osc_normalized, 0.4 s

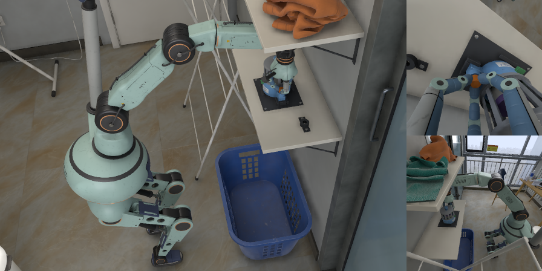R 578 -58 66, 0 9 -100, 8 99 9, 10, tips 0 -11 144, 12 8 145, -12 7 145. Base. Camera 134 -1226 1245, 8 66 -75, 97 -21 -9

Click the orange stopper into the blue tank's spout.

[0.004, 0.002, -0.025, 0.000, 0.000, 0.000, 0.31, 0.000, 0.000, 0.000, 0.000, 0.000, 0.000, 0.000, 0.000, 0.000, 0.000, 0.000, 0.000]
